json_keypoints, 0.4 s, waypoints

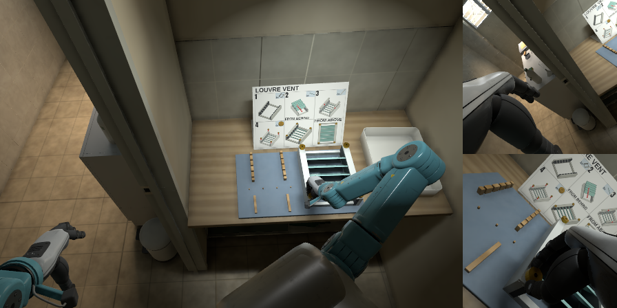R 284 -491 98, 1 1 -100, 78 -63 0, 19, tips 14 29 124, 21 64 125, 4 63 124. L 434 218 600, 0 0 -100, -82 57 0, 96, tips 15 12 123, 21 -106 124, 4 -106 125. Base. Camera 73 108 1216, 43 -38 -82, -71 -70 -4
{"right": {"points": [282.0, -492.5, 217.9, 268.2, -478.9, 97.9, 298.8, -503.7, 98.0], "thumb": [14.5, 29.2, 123.8], "index": [21.0, 63.6, 124.8], "middle": [4.0, 63.5, 124.3]}, "left": {"points": [433.9, 218.3, 719.6, 386.1, 251.1, 599.5, 481.1, 184.5, 599.6], "thumb": [15.2, 12.0, 123.1], "index": [21.2, -105.7, 124.2], "middle": [4.1, -106.2, 125.3]}, "base": [0.0, 0.0, 0.000]}

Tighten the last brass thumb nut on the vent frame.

{"right": {"points": [282.5, -492.9, 216.5, 279.4, -472.2, 96.6, 285.4, -512.6, 96.4], "thumb": [14.6, 28.3, 123.9], "index": [21.3, 64.7, 124.9], "middle": [3.9, 63.8, 123.9]}, "left": {"points": [434.0, 217.0, 719.5, 386.6, 250.3, 599.4, 481.9, 184.1, 599.5]}, "base": [-0.1, -0.1, 0.000]}
